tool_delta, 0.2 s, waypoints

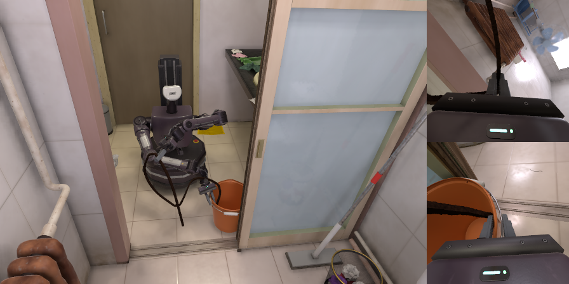R 48 1315 1235, 37 70 -61, -91 14 -40, 20. L -246 859 1091, -37 14 -92, 67 -64 -37, 4. Camera 1556, 2 56 83, 100 -4 0

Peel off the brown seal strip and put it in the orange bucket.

R500500500500500500495 L500500500500500500496
